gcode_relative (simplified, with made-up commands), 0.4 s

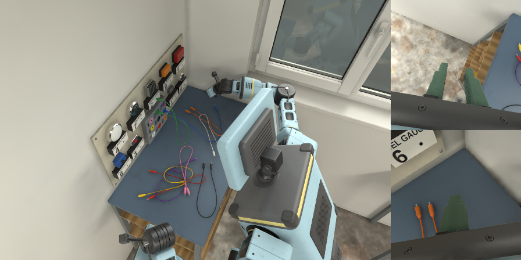R 620 -566 119, 66 -28 -70, -39 -92 0, 0. L 450 416 293, 41 9 -91, 18 -98 -1, 28. Base. Camera 177 586 1279, 25 -57 -78, -91 -42 1

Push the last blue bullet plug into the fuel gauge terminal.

T1 G91 G1 X-44.9 Y13.6 Z16.3 A0.0 B-0.1 C-11.1 S28.0
